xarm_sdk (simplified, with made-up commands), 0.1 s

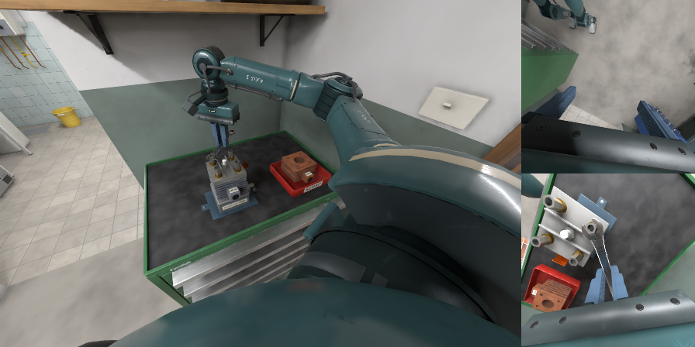R 503 -310 171, 1 0 -100, 90 43 1, 13. L 357 417 272, -1 0 -100, 0 100 0, 110. Base. Head -46 42. Camera 95 -58 459, 52 -54 -67, -72 -70 1
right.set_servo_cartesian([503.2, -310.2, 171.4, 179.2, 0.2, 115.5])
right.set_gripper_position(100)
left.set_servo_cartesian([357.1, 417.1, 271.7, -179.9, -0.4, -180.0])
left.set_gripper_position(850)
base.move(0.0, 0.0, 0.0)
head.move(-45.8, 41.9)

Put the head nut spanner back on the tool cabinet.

right.set_servo_cartesian([499.1, -311.6, 174.4, 179.3, 0.3, 116.5])
right.set_gripper_position(1)
left.set_servo_cartesian([351.2, 415.6, 274.6, -180.0, 0.0, -180.0])
base.move(-0.7, -0.1, -0.1)
head.move(-45.7, 41.8)
